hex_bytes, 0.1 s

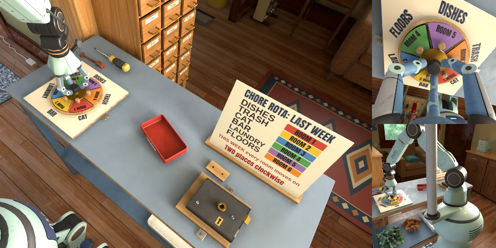R -339 665 591, -1 100 0, 69 0 -73, 34, tips 0 -25 146, 21 12 146, -22 13 147. Base. Camera 724, 7 83 56, 100 -8 0

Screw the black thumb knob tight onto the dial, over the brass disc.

8097FF8077FB800541BF3800800800800800800800800800800800800
